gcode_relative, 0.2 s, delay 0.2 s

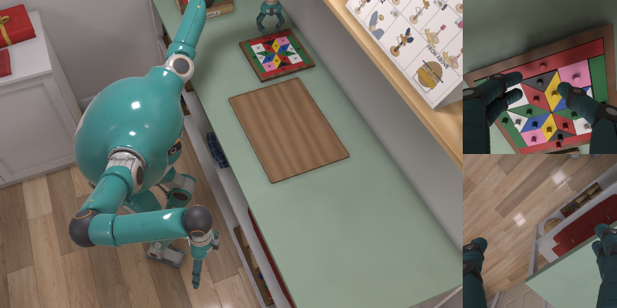R 407 -452 248, 0 0 -100, 0 100 0, 126, tips 0 -75 146, 12 74 147, -12 74 147. L 339 722 82, 1 0 -100, 97 26 0, 42, tips 0 30 146, 12 -29 147, -12 -29 147. Base. Camera 620 -884 1443, -16 54 -82, 96 26 -1

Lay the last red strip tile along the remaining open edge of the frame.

T2 G91 G1 X-6.6 Y-11.6 Z12.6 A0.0 B0.0 C0.0 S54.1
